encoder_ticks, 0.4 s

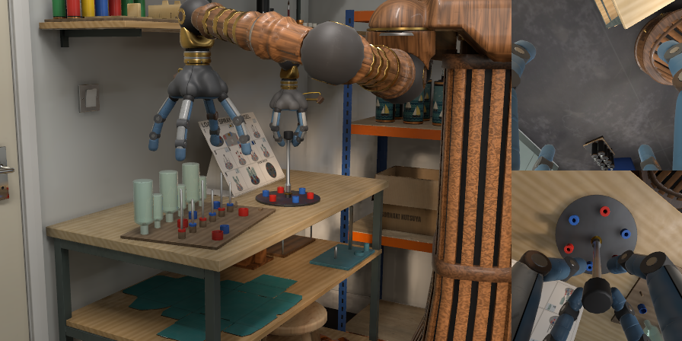R joints 84 99 -91 128 97 -83 -19, 498 -422 1030, 0 1 -100, 46 89 1, 44, tips 0 -32 179, 32 0 179, 0 32 178, -32 0 179. L joints 84 96 -75 123 103 -99 130, 503 446 1135, 0 0 -100, 0 -100 0, 195, tips 0 110 179, 110 0 179, 0 -110 179, -110 0 179. Torso joints 309. Base. Camera -25 1847 1357, 27 -95 -18, -96 -27 0
3005,3174,1011,3503,3146,1101,1831,44,0,-32,179,32,0,179,0,32,178,-32,0,179,3006,3141,1195,3445,3224,920,3532,195,0,110,179,110,0,179,0,-110,179,-110,0,179,309,0,0,2048

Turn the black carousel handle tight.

3002,3155,1027,3502,3139,1072,1344,45,0,-33,179,32,0,179,0,32,178,-32,0,179,3007,3140,1194,3446,3223,920,3532,195,0,110,179,110,0,179,0,-110,179,-110,0,179,310,0,0,2048
